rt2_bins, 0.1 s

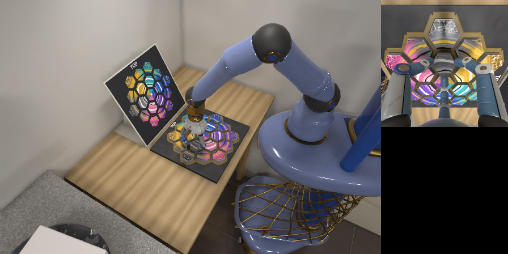R 478 52 50, 0 -1 -100, 63 -77 0, 46, tips 0 -32 147, 27 15 146, -26 15 147. Base. Camera 374 728 892, 12 -66 -74, -99 -17 -1

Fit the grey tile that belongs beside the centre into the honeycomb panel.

0 125 127 137 128 128 128 143 128 124 128 131 130 128 124 130 128 128 128 128
